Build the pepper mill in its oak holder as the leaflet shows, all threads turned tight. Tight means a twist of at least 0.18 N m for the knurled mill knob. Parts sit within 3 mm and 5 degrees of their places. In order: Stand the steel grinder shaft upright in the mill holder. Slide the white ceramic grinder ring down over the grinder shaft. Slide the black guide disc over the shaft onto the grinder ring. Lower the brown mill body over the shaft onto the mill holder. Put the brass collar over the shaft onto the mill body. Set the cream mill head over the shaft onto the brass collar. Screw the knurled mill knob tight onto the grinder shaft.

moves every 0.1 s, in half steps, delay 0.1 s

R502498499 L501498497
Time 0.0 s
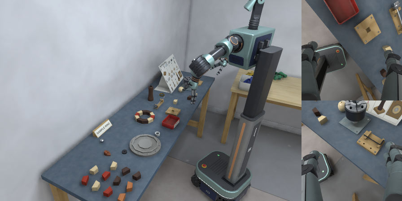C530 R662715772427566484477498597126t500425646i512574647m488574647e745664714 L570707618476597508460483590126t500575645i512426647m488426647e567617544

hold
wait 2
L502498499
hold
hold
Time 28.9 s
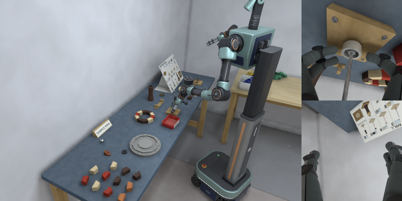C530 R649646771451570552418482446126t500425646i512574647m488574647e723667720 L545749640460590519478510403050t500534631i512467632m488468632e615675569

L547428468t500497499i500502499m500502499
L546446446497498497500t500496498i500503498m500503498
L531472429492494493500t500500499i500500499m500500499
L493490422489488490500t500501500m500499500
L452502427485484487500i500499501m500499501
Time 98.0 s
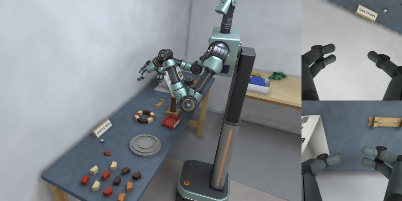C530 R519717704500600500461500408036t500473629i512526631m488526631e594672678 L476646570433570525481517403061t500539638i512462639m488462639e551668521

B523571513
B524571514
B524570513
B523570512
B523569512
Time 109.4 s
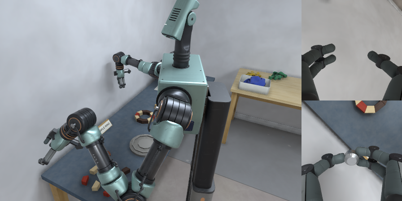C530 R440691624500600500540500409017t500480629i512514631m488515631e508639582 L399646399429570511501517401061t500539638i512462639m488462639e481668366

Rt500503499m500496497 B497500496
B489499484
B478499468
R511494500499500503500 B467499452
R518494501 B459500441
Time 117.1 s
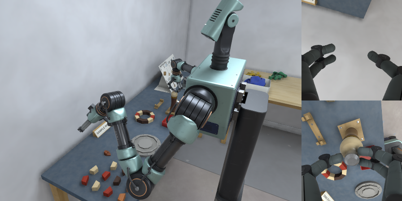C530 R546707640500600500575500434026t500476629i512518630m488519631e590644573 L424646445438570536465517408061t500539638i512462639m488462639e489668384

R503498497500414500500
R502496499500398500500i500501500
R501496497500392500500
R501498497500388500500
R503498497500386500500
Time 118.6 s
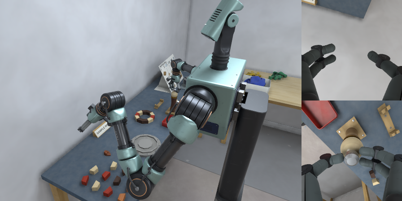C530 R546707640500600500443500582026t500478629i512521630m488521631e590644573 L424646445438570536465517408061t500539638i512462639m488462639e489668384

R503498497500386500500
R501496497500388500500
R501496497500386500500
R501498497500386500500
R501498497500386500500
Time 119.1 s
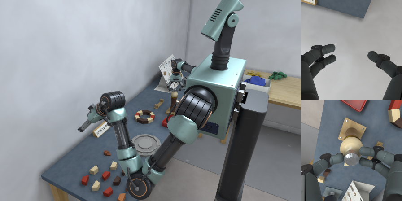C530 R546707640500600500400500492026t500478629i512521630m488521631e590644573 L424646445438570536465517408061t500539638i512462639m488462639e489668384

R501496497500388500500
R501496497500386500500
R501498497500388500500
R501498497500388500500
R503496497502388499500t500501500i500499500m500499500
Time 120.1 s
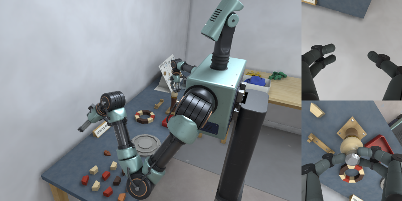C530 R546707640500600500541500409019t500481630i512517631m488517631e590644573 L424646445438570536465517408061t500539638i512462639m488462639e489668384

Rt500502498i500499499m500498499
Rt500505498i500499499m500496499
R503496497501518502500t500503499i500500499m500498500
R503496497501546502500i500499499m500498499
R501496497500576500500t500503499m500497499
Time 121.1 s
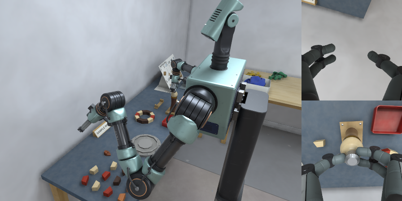C530 R546707640500600500446500416017t500482629i512515630m488516630e590644573 L424646445438570536465517408061t500539638i512462639m488462639e489668384

R503496497500612500500t500506498i500496499m500494498
R502496495500610500500
R501496497500612500500t500506497
R501498497500610500500i500496498m500494497
R501498497500610500500
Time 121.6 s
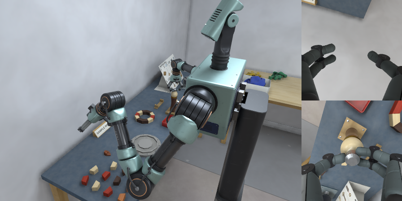C530 R546707640500600500400500504016t500482629i512515630m488516630e590644573 L424646445438570536465517408061t500539638i512462639m488462639e489668384

R501496497500610500500
R501496497500612500500
R503496497502612499500
R502496495502610499500
R503496497500610500500
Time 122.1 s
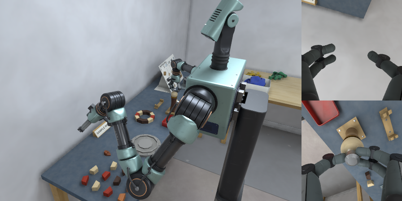C530 R546707640500600500452500588016t500482629i512515630m488515630e590644573 L424646445438570536465517408061t500539638i512462639m488462639e489668384

R501496497500612500500
R501496497500608500500
R500496496501608502500
R503496497501610502500
R503496497500614500500
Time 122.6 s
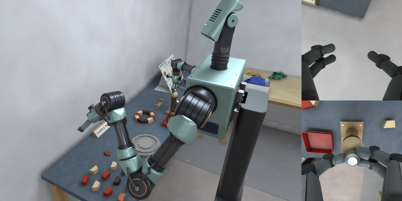C530 R546707640500600500550500587016t500482629i512515630m488515630e590644573 L424646445438570536465517408061t500539638i512462639m488462639e489668384

R503496497500612500500
R500496496500610500500
R501496497500608500500
R501496497500608500500
R500496496500612500500
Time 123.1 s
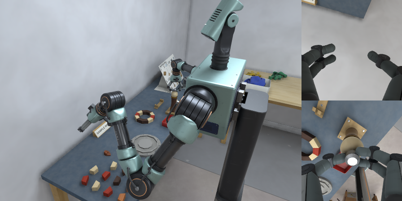C530 R546707640500600500600500502016t500482629i512515630m488515630e590644573 L424646445438570536465517408061t500539638i512462639m488462639e489668384

R500496496500602500500t500503499i500498500m500497499
R501496497500584500500t500499500i500501500m500500501
R503496497500556500500t500498500i500502500m500502500
R502498495500524500500t500497500i500503500m500503500
R501498497t500497500i500504500m500504499
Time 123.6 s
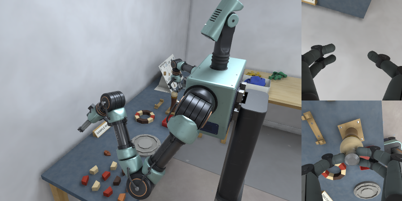C530 R546707640500600500575500434019t500480630i512516630m488517631e590644573 L424646445438570536465517408061t500539638i512462639m488462639e489668384

hold
Ri500503500
R503498497500482500500
R503496497500452500500
R503496497502424499500
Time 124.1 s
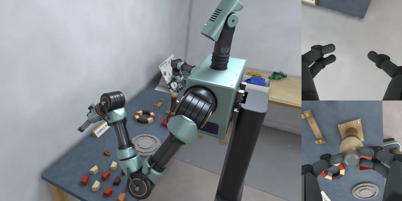C530 R546707640500600499581500441026t500478630i512520631m488520630e590644573 L424646445438570536465517408061t500539638i512462639m488462639e489668384

R501496497501402502500
R501498497500390500500
R501498497500386500500
R500498496500386500500
R501496497500388500500
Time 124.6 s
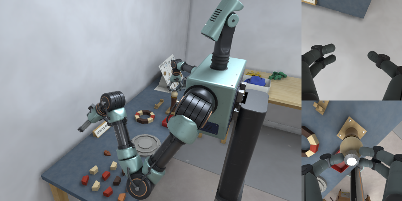C530 R546707640500600500595500531026t500478630i512521631m488520630e590644573 L424646445438570536465517408061t500539638i512462639m488462639e489668384

R503496497500388500500
R501496497500386500500
R501498497500388500500
R500498496500386500500
R503498497500388500500
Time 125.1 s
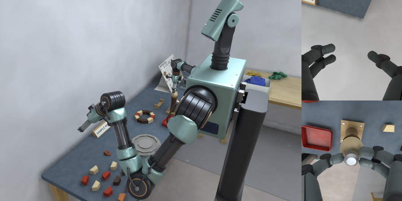C530 R546707640501600500520500598026t500478630i512521631m488520630e590644573 L424646445438570536465517408061t500539638i512462639m488462639e489668384

R503496497500388500500
R501496497500388500500
R501496497500386500500
R501498497500386500500
R503498497500386500500
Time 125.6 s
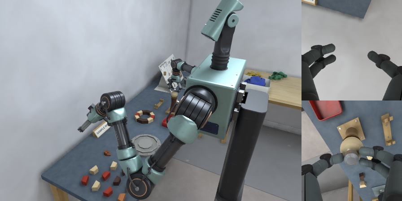C530 R546707640500600500424500565026t500478630i512521631m488520630e590644573 L424646445438570536465517408061t500539638i512462639m488462639e489668384

R503498497500388500500
R501496497500386500500
R501496497500386500500
R501498497500386500500
R501498497500386500500
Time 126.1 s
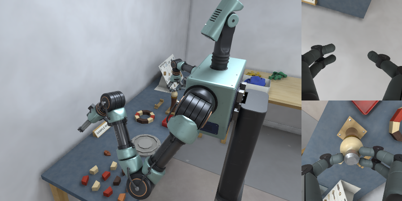C530 R546707640500600500406500466026t500478630i512521631m488520630e590644573 L424646445438570536465517408061t500539638i512462639m488462639e489668384

R500496496500388500500
R502496495500388500500
R503496497500386500500
R501498497500388500500
R501498497500394500500t500507500i500495500m500495500
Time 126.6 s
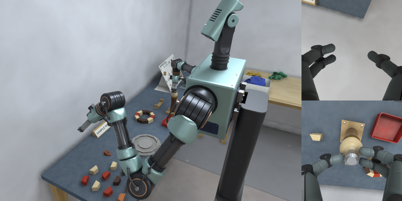C530 R546707640500600500483500401026t500478630i512521631m488520630e590644573 L424646445438570536465517408061t500539638i512462639m488462639e489668384

R501498497500406500500
R501496497500432500500i500495500
R501496497500464500500t500499500i500495500m500501500
Rt500500498i500498499m500499499
Rt500503497i500497498m500497498
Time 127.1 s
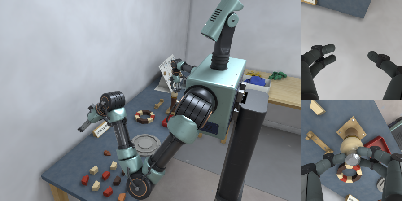C530 R546707640500600499544499410019t500481630i512516631m488518631e590644573 L424646445438570536465517408061t500539638i512462639m488462639e489668384

Rt500505497
R503496497503512501500
R503496497502538499500m500496499
R501496497500568500500
R500496496500592500500i500497499
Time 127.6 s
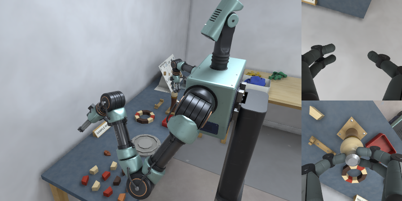C530 R546707640500600500526500403017t500482629i512516630m488517630e590644573 L424646445438570536465517408061t500539638i512462639m488462639e489668384

R500496496500606500500t500504498
R501496497500612500500
R501496497501610502500t500505498m500496499
R501496497502608499500t500506497i500496498m500495498
R503496497500612500500t500505498i500497499m500496499
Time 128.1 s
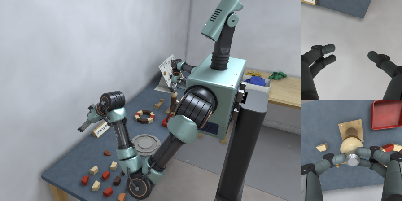C530 R546707640500600500434500425017t500482629i512515630m488517630e590644573 L424646445438570536465517408061t500539638i512462639m488462639e489668384

R500496496500610500500
R501496497500610500500
R501496497500610500500t500504498
R503496497500610500500t500505498m500495498
R503498497500610500500t500504498m500496498
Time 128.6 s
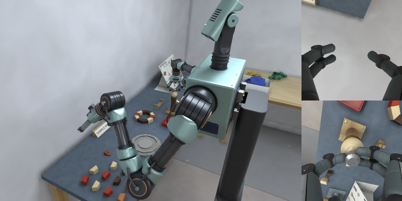C530 R546707640500600500402500519017t500482629i512515631m488517631e590644573 L424646445438570536465517408061t500539638i512462639m488462639e489668384

R503496497502608499500m500495498
R500496496502612499500m500496498
R501498497500612500500i500497498
R501496497501610502500t500505497i500496498m500495498
R501496497500610500500i500497498
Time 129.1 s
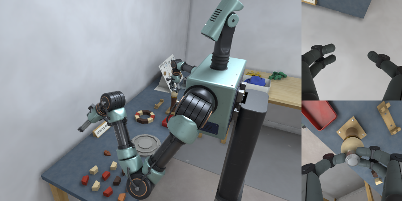C530 R546707640500600500466500594016t500482629i512515630m488517630e590644573 L424646445438570536465517408061t500539638i512462639m488462639e489668384

R503496497500610500500t500504498m500496499
R500496496500612500500m500496498
R503496497500612500500i500497499
R501496497500610500500m500495498
R501496497502610499500t500505497i500496498
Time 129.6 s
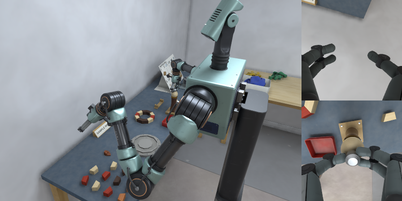C530 R546707640500600499563500578016t500482629i512515630m488517630e590644573 L424646445438570536465517408061t500539638i512462639m488462639e489668384

R500496496502612499500t500505498i500497498
R502496495501610502500i500496498
R503496497501610502500i500497499
R503496497500608500500t500504498m500496498
R501496497500602500500t500502499i500498499m500498499
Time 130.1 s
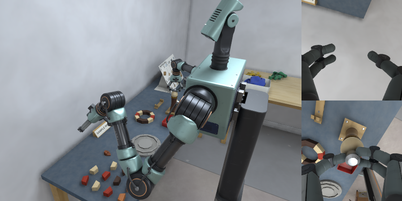C530 R546707640500600500599500486016t500482630i512515630m488517630e590644573 L424646445438570536465517408061t500539638i512462639m488462639e489668384

R501496497500590500500t500501500i500499500m500499500
R500496496500568500500t500499500i500501500m500501500
R500496496500534500500t500498500i500503500m500503500
Rt500496500i500504500m500504500
hold
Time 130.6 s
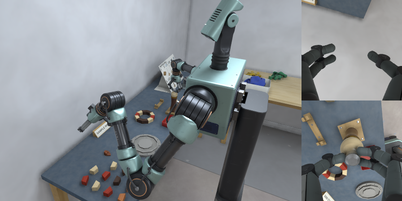C530 R546707640500600500574500432020t500480630i512517631m488519631e590644573 L424646445438570536465517408061t500539638i512462639m488462639e489668384

Rm500501500
R503498497500492500500i500502500
R501498497500464500500
R501498497500434500500
R501496497500410500500
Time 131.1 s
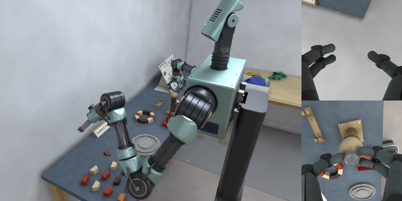C530 R546707640500600500585500447026t500478630i512520631m488521631e590644573 L424646445438570536465517408061t500539638i512462639m488462639e489668384

R503496497500394500500m500501500
R503498497501388502500
R503498497501386502500
R501496497500388500500
R501496497502386499500
